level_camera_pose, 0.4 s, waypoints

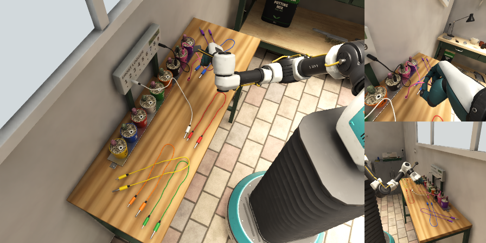R 80 889 819, -39 88 26, 29 -15 95, 0, tips 19 38 106, 19 50 108, 6 45 63, -10 43 56, -22 42 51. Base. Camera 1064, -1 86 51, 100 1 0
R520722455461588526529485595000t500500500i500500500m500500500r500500500l500500500 B500500500

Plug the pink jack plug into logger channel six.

R536748444460590519543500590000t501512493i503488492
